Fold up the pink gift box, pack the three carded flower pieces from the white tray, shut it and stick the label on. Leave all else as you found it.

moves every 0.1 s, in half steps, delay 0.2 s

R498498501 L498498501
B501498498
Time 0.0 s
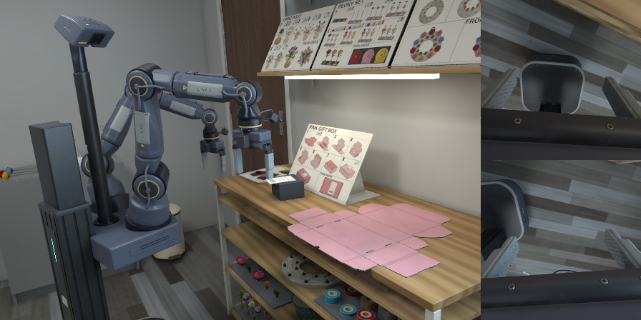C514 R503581527500600500570500428110e429510550 L462613675500600500570500429110e390522669

B503492494
B506483488
R499500496 B509475482
L501500496 B512467476
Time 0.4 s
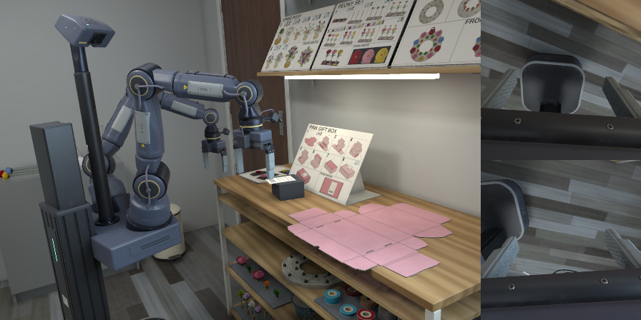C514 R505581524500600500569500427110e432510547 L466613672500600500569500427110e395522667

B515460471
R499500498 B517453466
B519447462
B520442458
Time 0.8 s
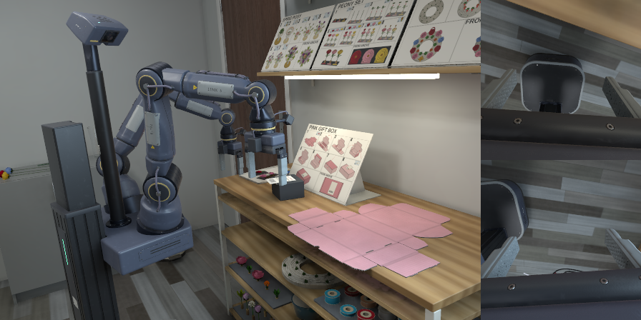C514 R514581505500600500562500422110e443510535 L488614655500600500562500422110e417522657

B521439456
B521436453
B522433452
B522434453
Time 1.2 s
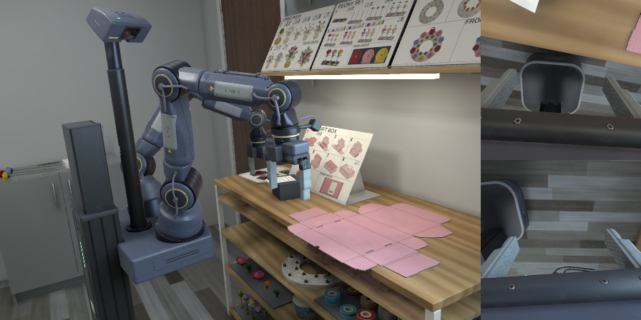C514 R527581469500600500550500413110e459510512 L523614622500600500550500413110e449522637

B523433452
B523435452
B521439455
B520442458
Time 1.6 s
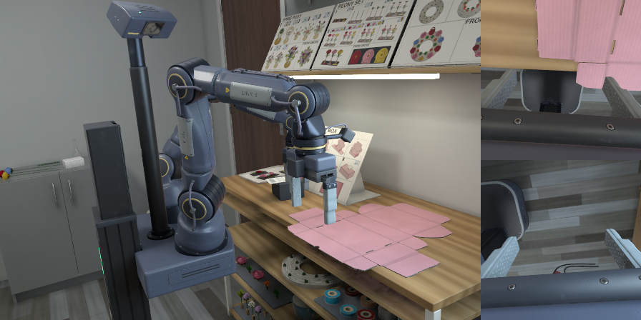C514 R533581433500600500537500407110e472510486 L552614585500600500537500407110e480522611

B518447462
B517452465
B515457469
B512466475
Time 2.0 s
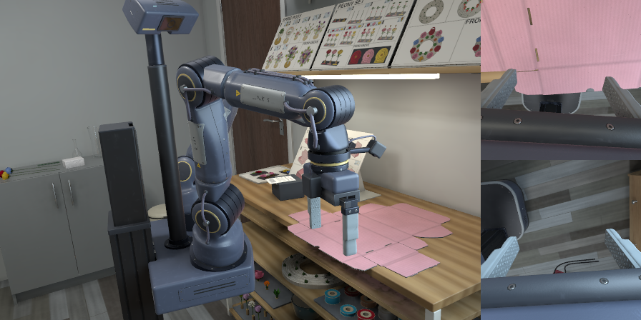C514 R535581405500600500526500403110e480509464 L570614554500600500526500403110e503522586

B510473481
B507482487
B504490492
hold
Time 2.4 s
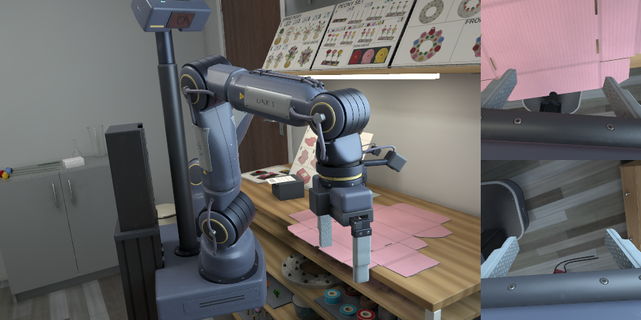C514 R534581393500600500521500402110e483509452 L577614540500600500521500402110e513522573

hold
hold
hold
hold
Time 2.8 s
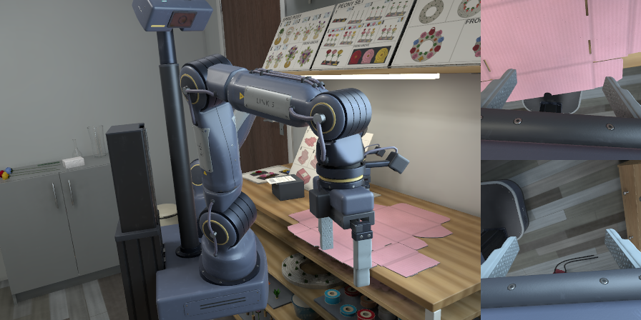C514 R534581392500600500521500402110e484509451 L577613539500600500521500402110e514522572

hold
hold
R515502527500498500460 L496492533500496500460
R535506556500496500460 L495484569500492500460
R553508584500496500460 L494478603500490500460
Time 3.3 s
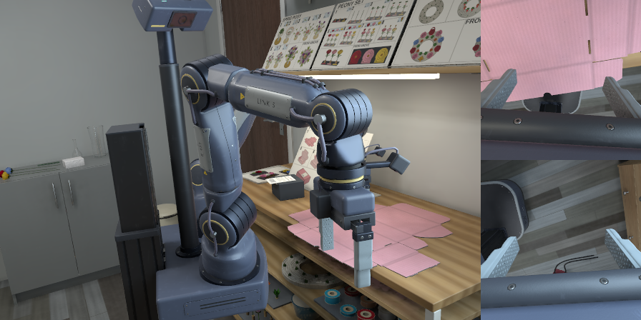C514 R535581393500600500521500402110e483509451 L577613540500600500522500402110e514522573

R565510601500494500460 L494472622500488500500
R569510606499494498460 L494470628500486500460
R569512606499494498460 L493472626500486500460
R569514608502494499460 L493472631500486500460
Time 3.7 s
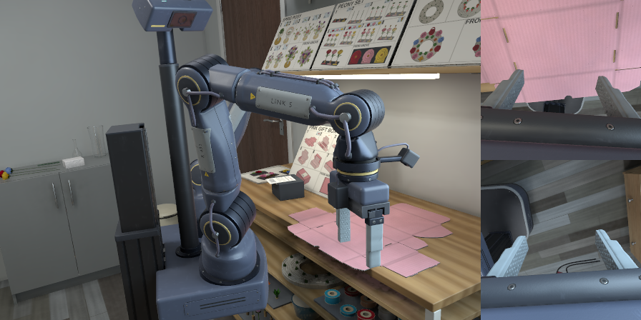C514 R549584413500600500525500403064e482510450 L577608565500600500530500405071e507519585

R572512609502492499460 L493470633500486500460
R572512609500492500465 L491470633500486500460
R569512606500494500500 L492472623502488499460
R569512606501494497500 L494476603502490499461
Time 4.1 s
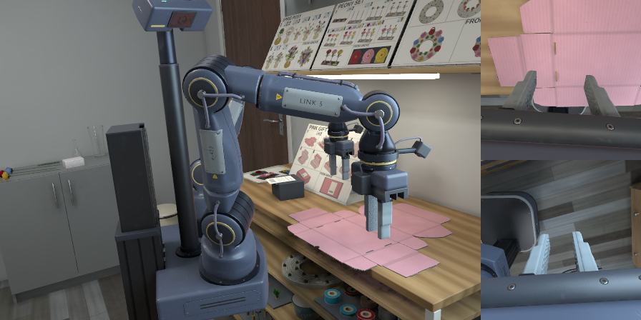C514 R563586433500600500529500404014e490511447 L576602590500600499539499408046e502518595

R571512607501494497500 L496482577500492500500
R570512605502494499500 L497490543
R571514607502494499500
R571514607500492500500
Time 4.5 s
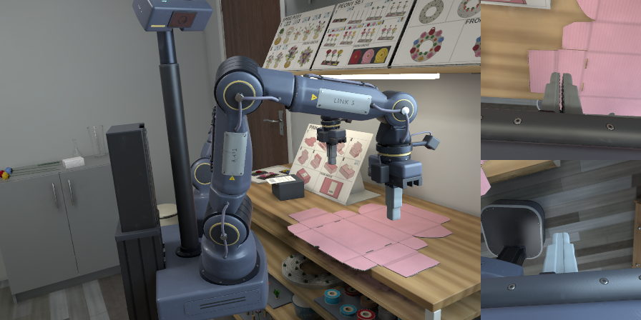C514 R579589456500600500534500406000e505514446 L575598610500600499545499411000e500519599

R568512604499492498500
R569512608501494497500
R571512607501494497500
R570514605500494500500
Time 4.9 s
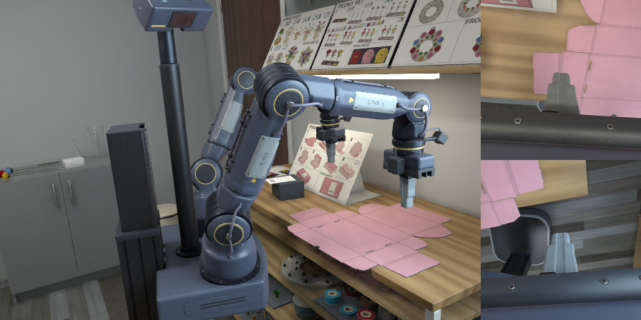C514 R597593482500600500539500408000e525520453 L575598610500600500545500411000e500518599

R570514603500494500500
R570512605501494497500
R569512601501494497500
R555510583499494498500
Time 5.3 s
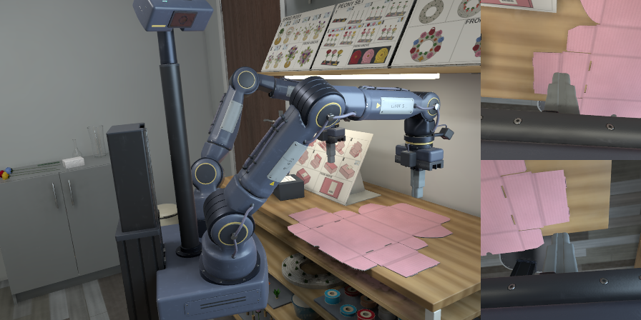C514 R611596502499600500542500409000e544530468 L576598610500600500545500411000e500518599

R542508562
R521502531501498497500
hold
hold
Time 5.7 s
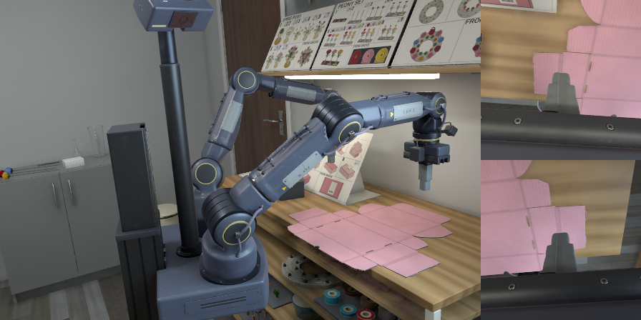C514 R622598519500600500546500411000e553541482 L576598610500600500545500411000e500518599

hold
hold
hold
L497498499
R497498497
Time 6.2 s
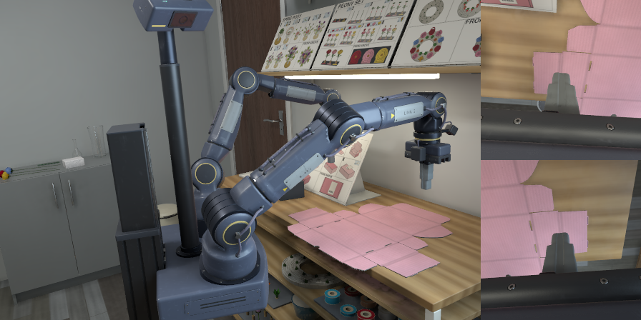C514 R622598519500600500546500411000e553540481 L575598610500600500545500411000e500518599

hold
L497498499
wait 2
R497500499 L497502499
R497510499e506520500 L497510499e504514499
R499524498e506534500 L497524499e504528499
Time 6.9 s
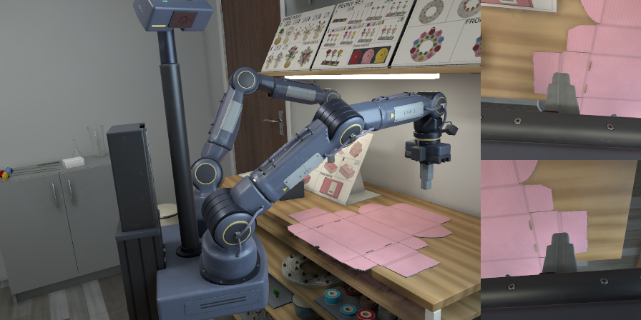C514 R622598519500600500546500411000e553540481 L575598610500600500545500411000e500518599

R499536498e505544503 L499536498e504540501
R497544499e503546501 L497546499e504544501
R496552499e503548501 L498550501e506546500
R497550499e503548501 L497550499e506546500
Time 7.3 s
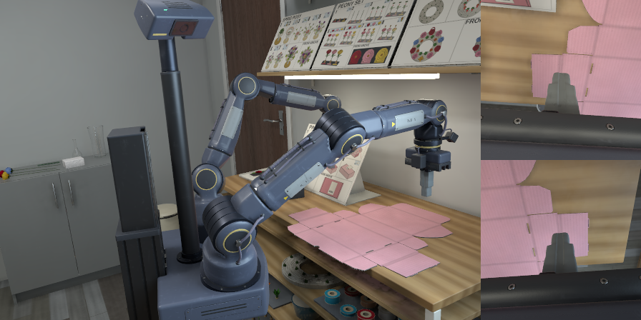C514 R622607519500600500546500411000e553548480 L575607610500600500545500411000e500526599

R498544501e503548503 L497544499e504544501
R498538501e503546503 L497540499e503544501
R497540499e503546503 L497540499e503544501
R497540499e503546503 L498540501e504544501
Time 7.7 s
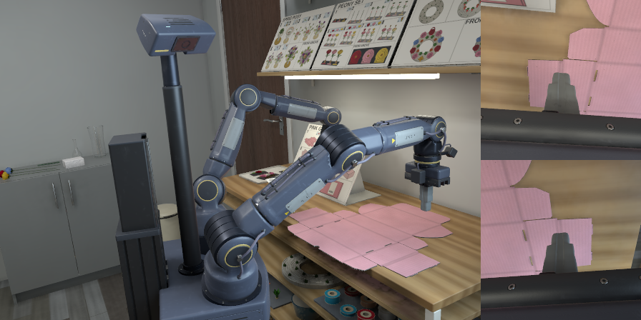C514 R622616519500600500546500411000e553557480 L575616610500600500545500411000e500535599

R497538499e503544503 L498538501e504542499
R497540499e503546503 L497540499e504544499
R497542499e503548503 L499542498e504546501
R497542499e503548503 L499540498e504546501
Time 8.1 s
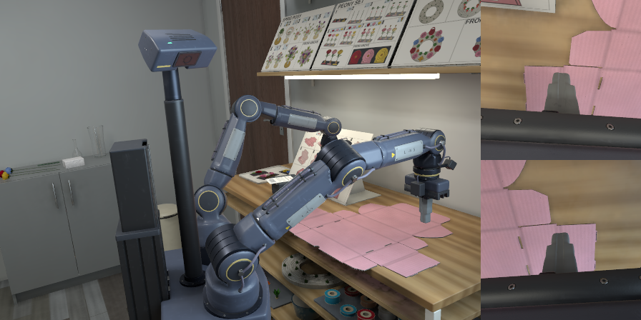C514 R622625519500600500546500411000e553567480 L575625610500600500545500411000e500544599

R497542499e503548503 L497542499e504546501
R497538499e503548503 L497538499e502544499
R498526501e502544506 L498528501e500540500
R498514501e502528506 L498514501e502526499
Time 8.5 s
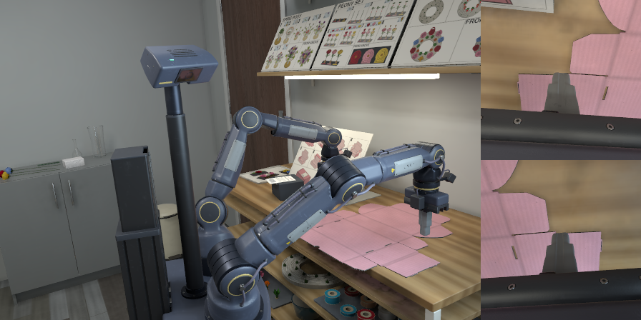C514 R622634519500600500546500411000e553576480 L575634610500600500545500411000e500554599

Le502510499
L499498498
hold
hold
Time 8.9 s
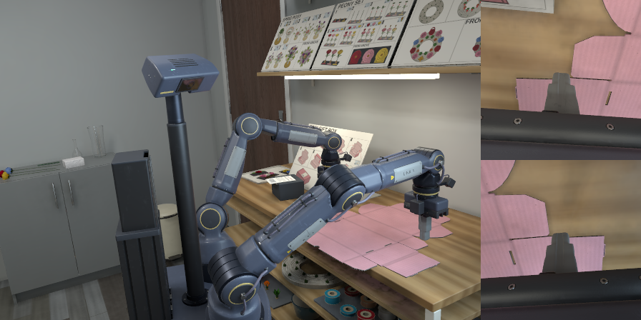C514 R622636519500600500546500411000e553579481 L575636610500600500545500411000e500557599

hold
R509506503 L506506504500498500500
R517512507501498502500 L511510507
R513512506 L510508505503498501500
L503502501
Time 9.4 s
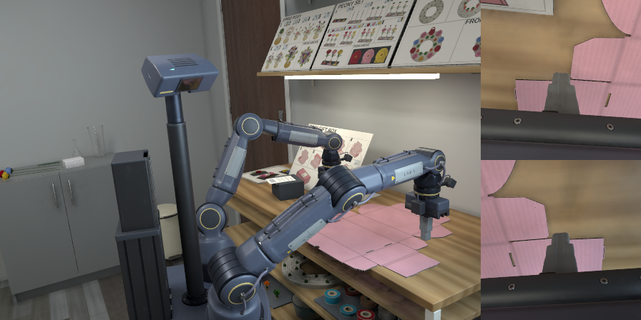C514 R625638520499600500546501411000e555582483 L577638611500600500546500411000e502558599

hold
hold
R498516501 L499516498
R498532501 L499532498
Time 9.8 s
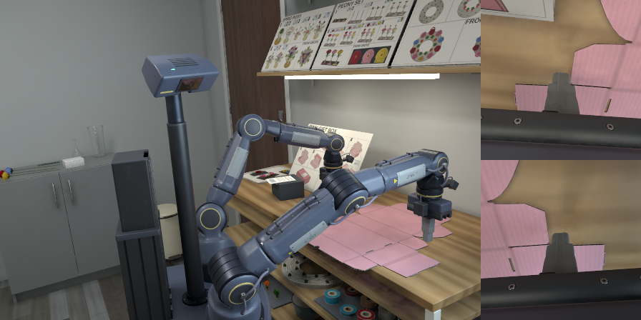C514 R625638520500600500547500411000e556583483 L577638611500600501546501411000e503558599

R498534501 L500532500
R498524501 L498524501
R499518503 L497518499
R498514501 L499514496
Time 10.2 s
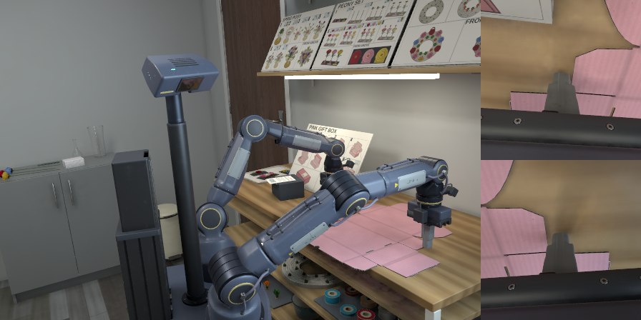C514 R625645520499600500546500411000e556584482 L577645611500600501546501411000e504559599

R498508501 L499508498
hold
hold
R498502501
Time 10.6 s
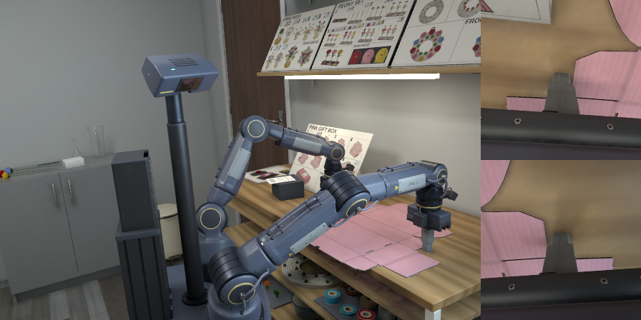C514 R625646521500600500546500411000e556584482 L577646611500600501546501411000e505560599

R497502503 L500502500
R493502511 L504502492
R487502519 L508502485
R489502518 L508500485
R496498508 L503498489
R497488505 L503488491497500499500
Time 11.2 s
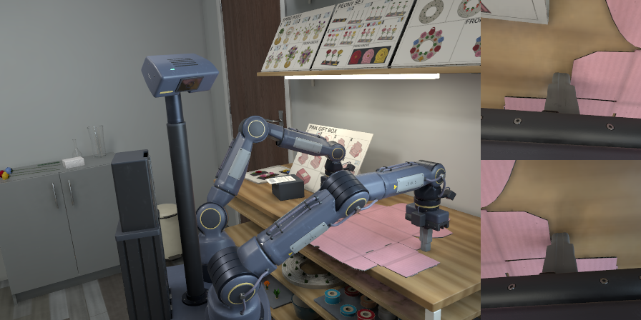C514 R624646523500600499546500411000e556584484 L578646610499600501547501412000e506560599

R494474506 L503474489
R490464509 L504464486
R491464511 L504464486
R501482497 L496482501
